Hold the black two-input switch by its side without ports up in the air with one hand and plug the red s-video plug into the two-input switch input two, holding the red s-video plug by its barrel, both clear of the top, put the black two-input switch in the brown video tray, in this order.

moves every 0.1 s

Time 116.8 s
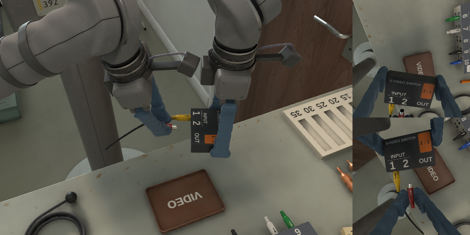C547 R493622358526596514500514401009e401596358 L518623356495600500497500400089e538579435

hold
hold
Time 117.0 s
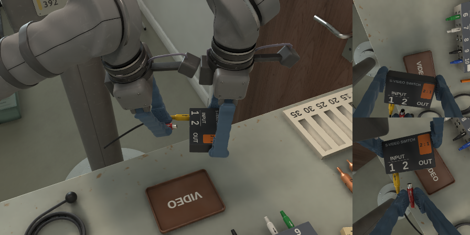C547 R493622358526596514500514401009e401596358 L518623356495600500497500400089e538579435

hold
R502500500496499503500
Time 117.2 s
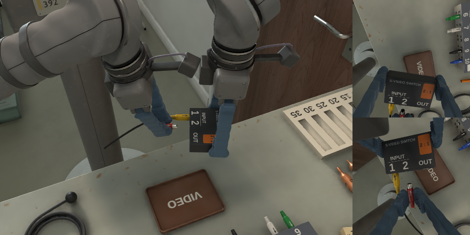C547 R493622358526596513500514401009e401596358 L518623356495600500497500400089e538579435

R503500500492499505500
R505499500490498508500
